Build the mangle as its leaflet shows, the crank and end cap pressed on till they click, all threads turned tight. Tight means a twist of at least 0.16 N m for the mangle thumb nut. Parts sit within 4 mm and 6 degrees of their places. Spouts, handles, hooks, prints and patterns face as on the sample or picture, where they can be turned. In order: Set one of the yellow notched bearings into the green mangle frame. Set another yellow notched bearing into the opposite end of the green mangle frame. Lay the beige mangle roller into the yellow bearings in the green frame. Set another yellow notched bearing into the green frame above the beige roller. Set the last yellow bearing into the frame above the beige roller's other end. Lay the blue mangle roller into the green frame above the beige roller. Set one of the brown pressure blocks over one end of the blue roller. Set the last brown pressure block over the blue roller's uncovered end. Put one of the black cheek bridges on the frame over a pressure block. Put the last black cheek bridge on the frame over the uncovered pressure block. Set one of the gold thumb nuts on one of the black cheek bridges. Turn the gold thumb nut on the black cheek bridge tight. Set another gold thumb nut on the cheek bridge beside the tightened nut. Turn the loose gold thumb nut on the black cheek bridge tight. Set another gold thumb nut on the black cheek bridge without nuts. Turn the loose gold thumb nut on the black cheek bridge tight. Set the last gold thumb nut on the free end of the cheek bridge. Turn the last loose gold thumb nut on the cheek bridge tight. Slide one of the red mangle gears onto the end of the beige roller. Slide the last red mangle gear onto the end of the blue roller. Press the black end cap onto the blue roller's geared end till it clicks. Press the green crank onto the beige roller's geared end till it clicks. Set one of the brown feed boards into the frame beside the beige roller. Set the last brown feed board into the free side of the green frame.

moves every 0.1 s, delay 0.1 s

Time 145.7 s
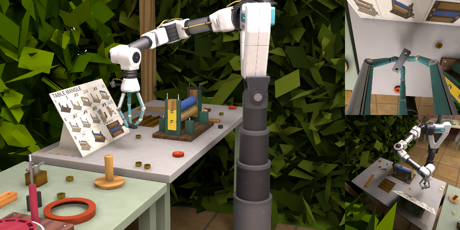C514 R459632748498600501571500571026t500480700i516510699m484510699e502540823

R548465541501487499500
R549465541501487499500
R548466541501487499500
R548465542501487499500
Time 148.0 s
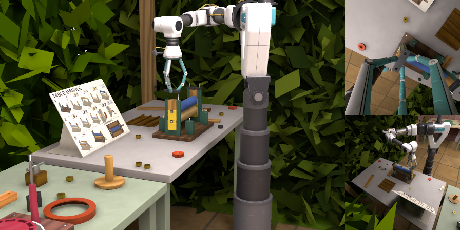C514 R498607785501600501539499592026t500479700i517509699m484510699e546526857

R501508499499501499500
R501509499
R501512499
R501515498
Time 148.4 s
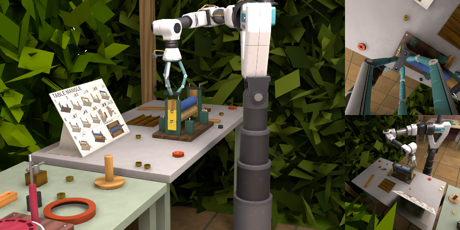C514 R498610785502600500540499592026t500479700i517509699m484510699e546527857

R501515498
R501512499
R501507499
hold
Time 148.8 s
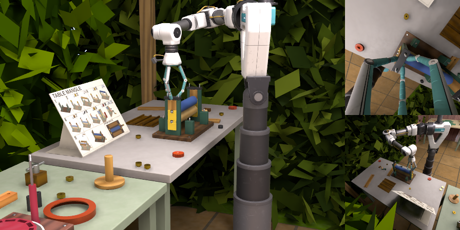C514 R498615785502600500540499592026t500480700i517509699m484510699e546528857

hold
Rt500507498i497495498m503495498
Rt500502500i499498500m501498500
Rt500499500i501500500m499500500
Rt500499500i501501500m499501500
Rt500498500i502501500m498501500
Rt500498500i503501500m497501500
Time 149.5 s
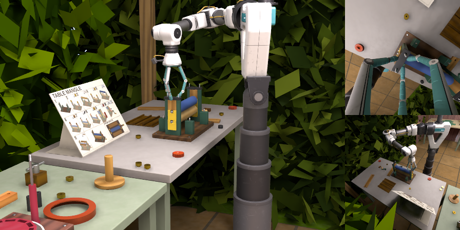C514 R498615785502600500540499592029t500478700i517510699m483511699e546528857

Rt500494500i506503501m494502500
Ri508504501m494503500
Ri508505501m495503500
Ri503502500m498501500
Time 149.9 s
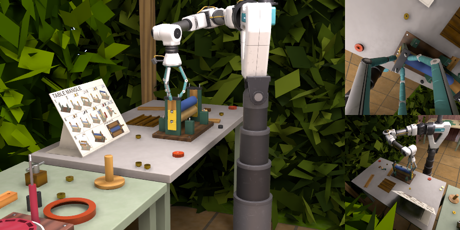C514 R498615785502600500540499592042t500472700i524514700m477514699e546528857

Ri500500499
Ri498499500
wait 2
R501493499
R501486498
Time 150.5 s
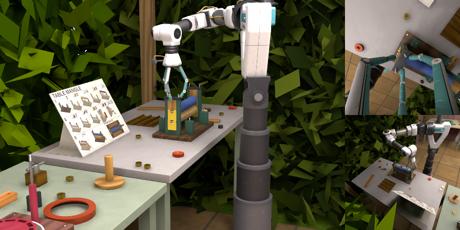C514 R498615785502600500540499592044t500471700i524514700m476514699e546528857

R501475497
R500469494t500502500i499499500m502499500e501489501
R496476485500499500500t500505499i494497499m505497499
R492489474t500502500i499499500m501499500
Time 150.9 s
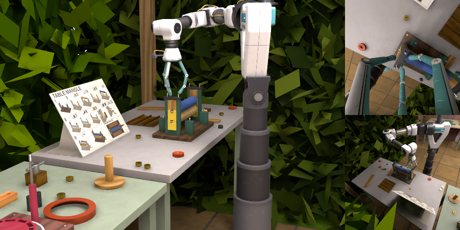C514 R498607783502600500540499592040t500474700i523513700m477513699e545526856

R487506460500498500500
R483517449500497500500
R481524442i501501500
R480526439500497501500
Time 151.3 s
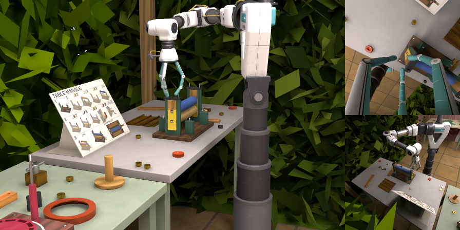C514 R493611769502600500537499593039t500474700i523513700m477513699e528528848

R480528439500497501500
R480528440500497501500
R481529440500497501500e452516454
R480529440
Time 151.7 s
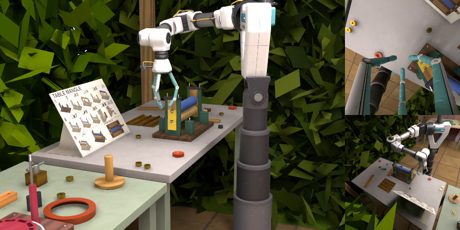C514 R486620750502600501534499594040t500474700i523513700m477513699e509534833

R481530441499497501500
R480530441499497501500
R481531441499497501500
R481530441500497501500
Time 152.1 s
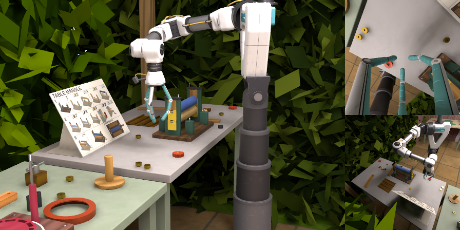C514 R479631730502600500531499595040t500474700i523513700m477513699e496540815

R481530441
R480530440499497501500
R480530440499497501500
R480529441499497502500
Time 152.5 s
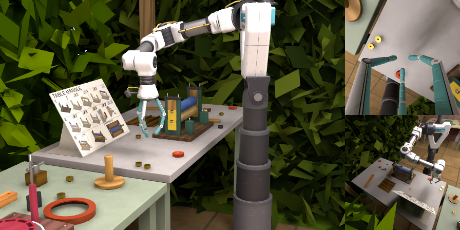C514 R473641711502600500528499596040t500474700i523513700m477513699e489548795

R481528442500497502500
R482527445
R486525455500498501500
R490522468
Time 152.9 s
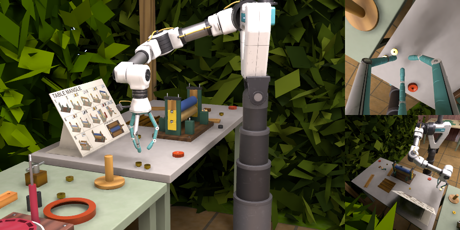C514 R467650693501600501526499597040t500474700i523513700m477513699e486554776

R495516483499499501500
R498509492
hold
hold
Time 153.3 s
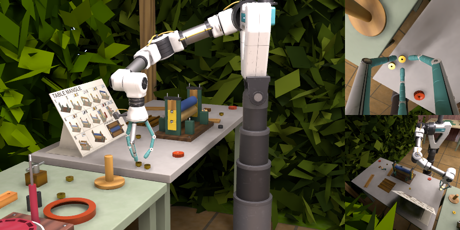C514 R465655689500600500525500597040t500474700i523513700m477513699e487557771

hold
hold
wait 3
R501506499
R502512499
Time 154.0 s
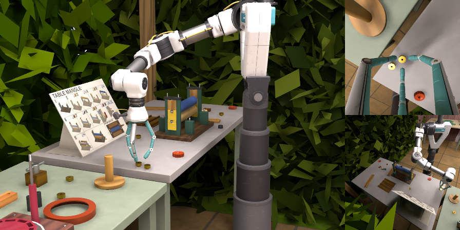C514 R465655689500600500525500597040t500474700i523513700m477513699e487557771

R502518498
R502517498
R501512498
R501506499
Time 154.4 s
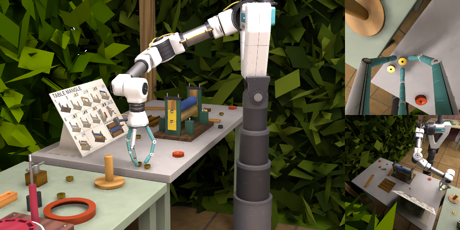C514 R465660688500600500525500597040t500474700i523513700m477513699e488560770

hold
Rt500504500i497498500m502499500
Rt500509500i493496500m507496500
Rt500513500i490494500m510494500
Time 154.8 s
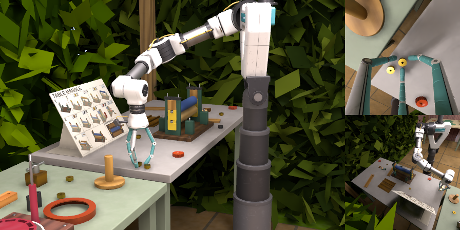C514 R465661688500600500525500597029t500481700i518511700m481511699e488560770

Rt500512500i489494500m510494500
Rt500506500i495497500m504498500
Rt500504498i495497498m504498498
Rt500507496i490493495m510495496
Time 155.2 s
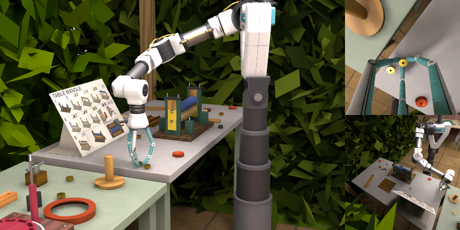C514 R465661688500600500525500597021t500485701i515510701m484509700e488560770

Rt500511495i485490493m515491494
Rm514492495
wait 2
R501493500
R502486503
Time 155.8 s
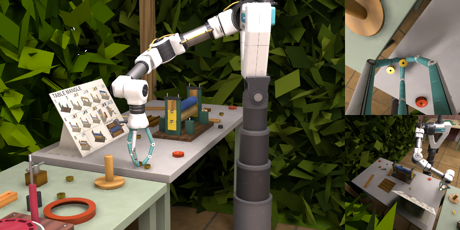C514 R465661688500600500525500597019t500486699i515509700m485508699e488560770

R505476515500499500500
R509470529
R513466544501498500500
R516464553501498500500
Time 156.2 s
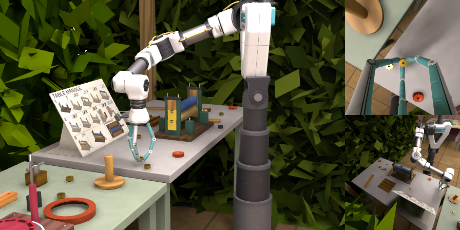C514 R467654694500600500524500597019t500486699i515509700m485508699e487555780

R517462557501497500500
R518461559501497500500e511471562
R518461558500497499500m514494495e515471561
R518461559501497499500
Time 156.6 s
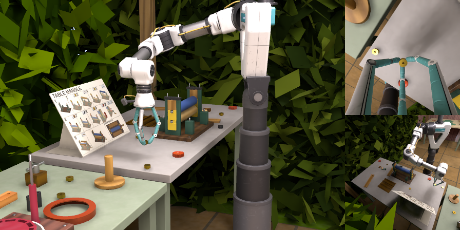C514 R472642713499600500521500598019t500486699i515509700m485508699e490546800

R518462558501497499500
R518462558501497500500
R518462558501497500500
R519462558
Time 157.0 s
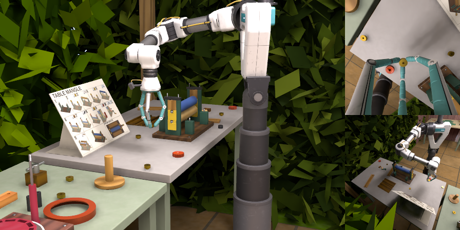C514 R477630732499600500517500598019t500486699i515509700m486509699e498537819

R518461558501497499500
R518462558501497499500
R518462558501497500500
R518461558501497500500
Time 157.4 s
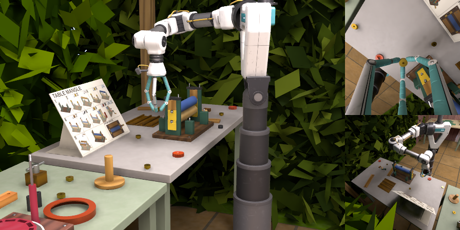C514 R482618752499600500514500599019t500486699i515509700m486509699e513530837

R518461558501497500500e559480544
R518462557e561481540
R517464554501498500500
R516468549501498499500
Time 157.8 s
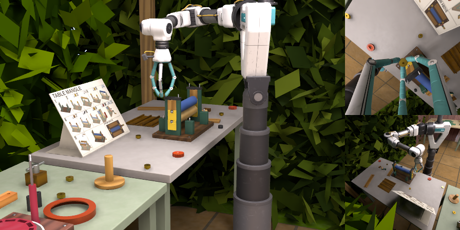C514 R488605772498600501511499599019t500486699i515509700m486509699e532524851

R513477539501498499500
R509488527
R505496515501499500500t500509498i485491494m513492495
R502500506
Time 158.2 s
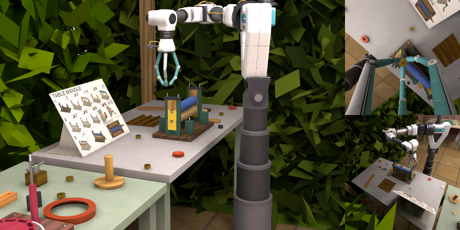C514 R491599785499600501509499600019t500486699i515509700m486509699e544523856

hold
hold
hold
hold
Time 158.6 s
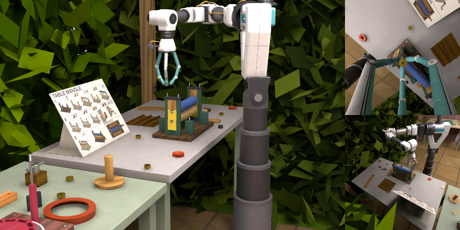C514 R492599786499600502509498600019t500486700i515509700m486508699e544523856

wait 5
R502504498499500500500
R502510498498500500500t500510497i485491494m514494495
R503517498
R502520498
R502519498499500500500
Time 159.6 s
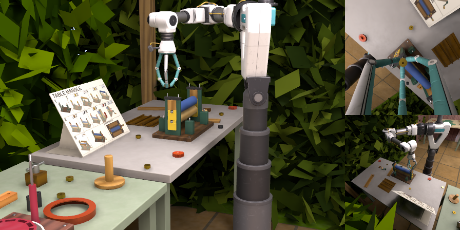C514 R492603786499600500509500600019t500486700i515509700m486508699e545525856

R501515499
R501511499
R501509499
R501509499
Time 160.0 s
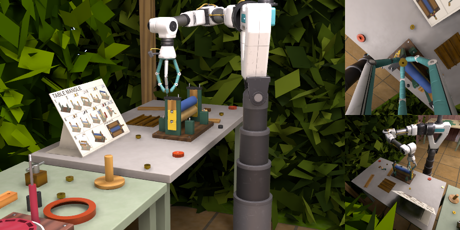C514 R492608785499600499509501600019t500486700i515509700m486508699e545526856

R501508498
R501505499
hold
hold
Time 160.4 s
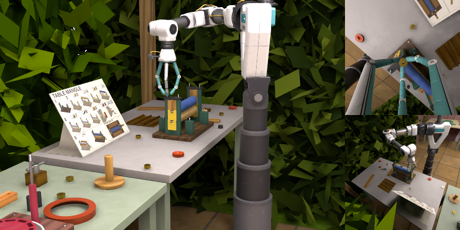C514 R492611785499600499509501600019t500486700i515509699m486509699e545526856

Rt500507498i488494496m510495497
Rt500502499i496498499m503498499
Rt500499500i501500500m499500500
Rt500499500i501501500m499501500
Rt500498500i501501500m499501500
Rt500498500i502501500m498501500
Rt500493500i505503500m495503500
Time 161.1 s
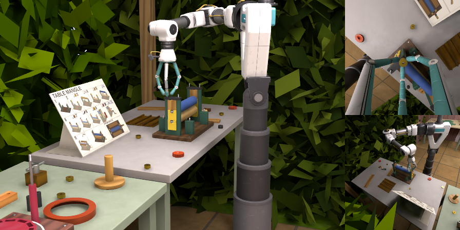C514 R492611786499600499509501600024t500483700i517510700m484510699e545527856

R501499498t500492500i505503500m494503500
Rt500494500i502501500m496502500
hold
R501498500
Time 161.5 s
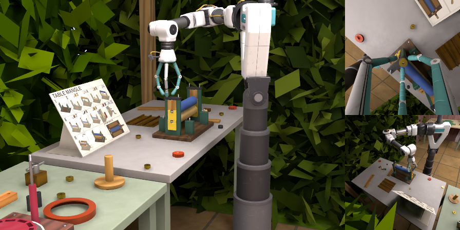C514 R492611785499600499509501600036t500475700i521512700m479512699e545527856

R501495504
R499493509501500499500
R492493513
R486496517
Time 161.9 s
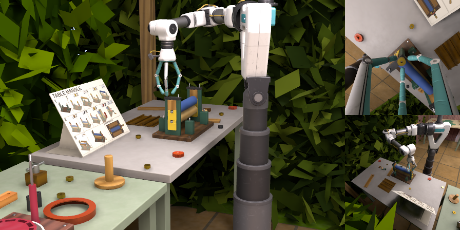C514 R491610788500600500509500600037t500475700i521512700m479512699e546526857

R489498523
R499499528t500503499
R517499522t500504499
R530499510t500505499
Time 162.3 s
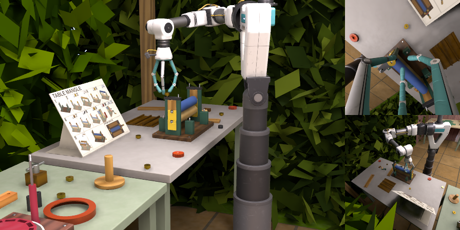C514 R489609796500600500509500600037t500473700i521512700m479512699e551526858

R530499490t500505499e516496505
R519499475
R499499470t500499500
R484500476t500497501
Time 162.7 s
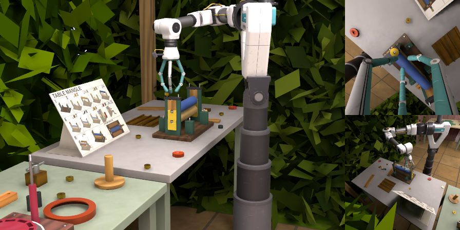C514 R496609792500600500509500600032t500481698i521512700m479512699e552525859

R475499490
R470498505t500492502
R479500521t500499500
R497500529t500502500
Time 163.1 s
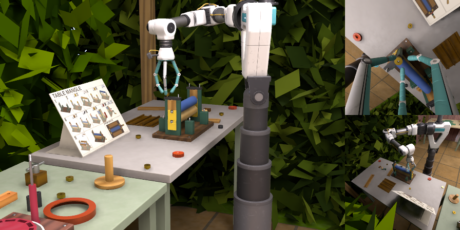C514 R488609791500600500509500600038t500472700i521512700m479512699e546525857

R518499523
R530499510t500504499
R531499489t500506498
R523499474t500500499
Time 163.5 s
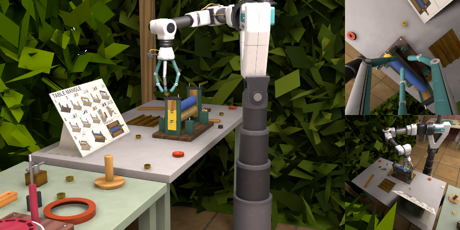C514 R494610797500600500510500600034t500478699i521512700m479512699e555525859

R502498470t500498500
R483500475t500497501
R474499490t500497501
R472499506t500497501
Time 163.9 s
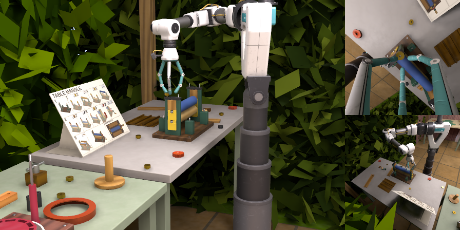C514 R493609788500600500508500600037t500474700i521512700m479512699e547526857

R483500522
R499500529t500502500
R517499523t500503500
R530499510t500505500
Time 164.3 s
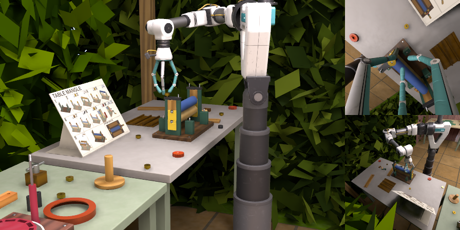C514 R488610796499600500509500600039t500471701i521512700m479512699e551526858

R531499490t500506499
R522499474
R501499470e478499495
R483500476e471498492
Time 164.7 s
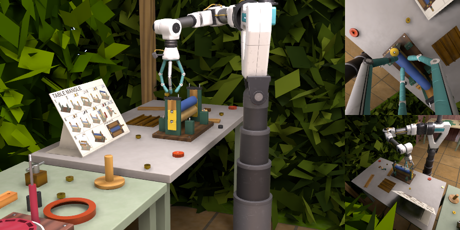C514 R496610792500600500509500600033t500479699i521512700m479512699e552526859

R474499491t500496501
R471498506
R482499522t500501499
R498499529
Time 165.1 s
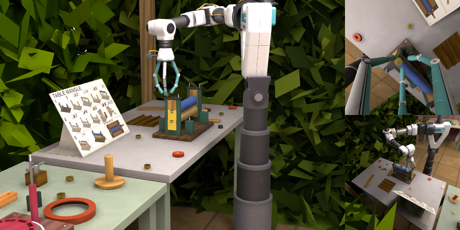C514 R488610790500600500509500600038t500473700i521512700m479512699e546525857

R518499524t500503499
R530499510
R531499490t500505499
R521498474
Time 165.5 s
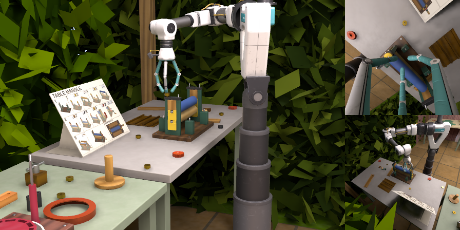C514 R494610797500600500509500600035t500478699i521512700m479512699e555525859

R500499470
R483499475t500498501
R474499491t500497501
R473499506
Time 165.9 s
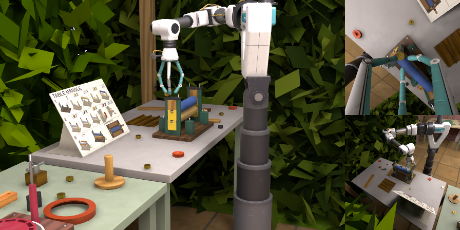C514 R493610788500600500508500600037t500474700i521512700m479512699e547526857

R484500522
R499499529
R517499523
R530499510t500505499
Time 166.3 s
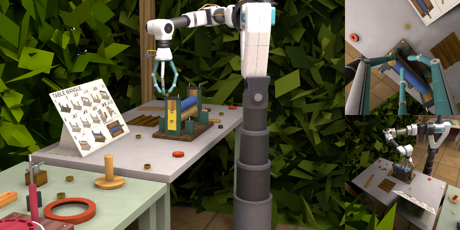C514 R488610796499600500509500600039t500472700i521512700m479512699e551526858

R531499490t500506499
R528499475t500507499
R507498471e479498495
R487499474t500497501
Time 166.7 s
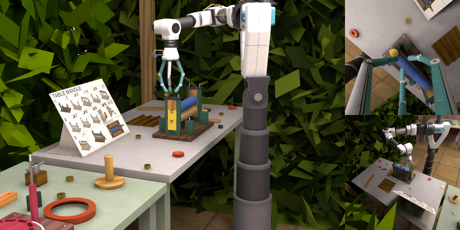C514 R497610792499600500509500600032t500481699i521512700m479512699e552526859

R481499481t500495501
R484498485t500490502
R485497489t500483504
Rt500479504
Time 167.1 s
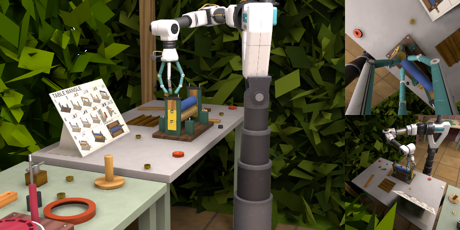C514 R496610788502600500508499600026t500490696i521512700m479512699e545525856

Rt500476505
Rt500479504
Rt500501500
R503499500t500508499
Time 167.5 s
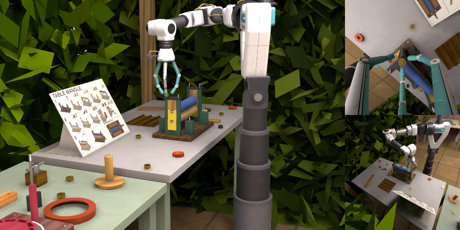C514 R491610786500600500509500600041t500469701i521512700m479513699e543525856

Rt500509499
hold
R502500500
hold
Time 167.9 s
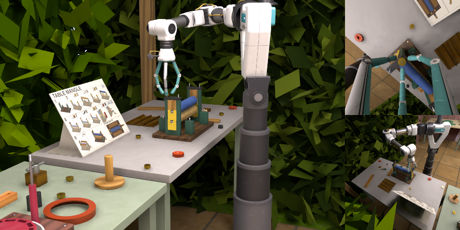C514 R491610786500600500509500600036t500475700i521512700m479513699e544525856

hold
hold
hold
R501499499500513500500
R501499499500524500500
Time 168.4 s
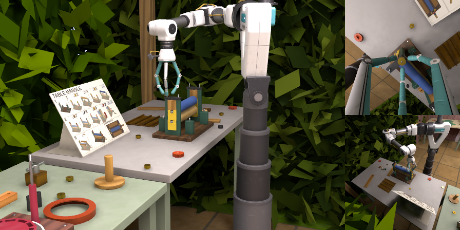C514 R492610786500600500511500599036t500475700i521512700m479513699e545525856

R501501499500523500500
R501503499500514500500
R501503499
hold
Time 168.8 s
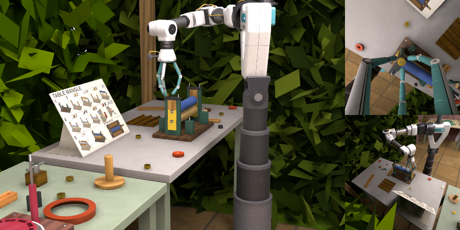C514 R492611787500600500531500595036t500475700i521512700m479513699e545526856

hold
Rt500504500i497498500m502499501
Rt500506500i495497500m507496501
Rt500506500m504497500
